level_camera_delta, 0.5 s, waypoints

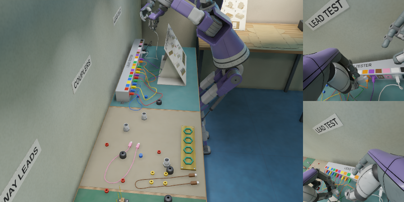R -28 661 1852, 32 46 -83, -95 23 -23, 24, tips 15 21 124, 15 76 125, 6 44 74, -10 40 66. L 10 692 1751, -3 100 0, 91 3 42, 1, tips 13 -38 124, 25 -57 126, 6 -52 125, -10 -43 55. Base. Camera 966, 0 60 80, 100 1 0

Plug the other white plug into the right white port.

R510509479501500505487t500507500i500489500m500500501r500500501 L500500500500500500499t503488496i498507497m500505498r500500500 B500500500
